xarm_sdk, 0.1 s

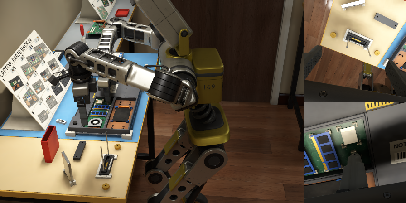R 339 -111 49, 0 0 -100, -18 -98 0, 0. L 381 302 270, 0 0 -100, 0 -100 0, 110. Base. Camera 206 1460 1054, -3 -83 -55, -100 6 -3
right.set_servo_cartesian([339.1, -110.8, 49.0, 180.0, 0.2, -10.3])
right.set_gripper_position(0)
left.set_servo_cartesian([380.6, 302.1, 270.0, 180.0, 0.0, 0.1])
left.set_gripper_position(850)
base.move(0.0, 0.0, 0.0)

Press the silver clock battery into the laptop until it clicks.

right.set_servo_cartesian([340.1, -112.8, 82.0, 180.0, 0.2, -10.8])
right.set_gripper_position(270)
left.set_servo_cartesian([380.5, 302.2, 270.0, 180.0, 0.0, 0.1])
base.move(-0.1, 0.0, 0.0)
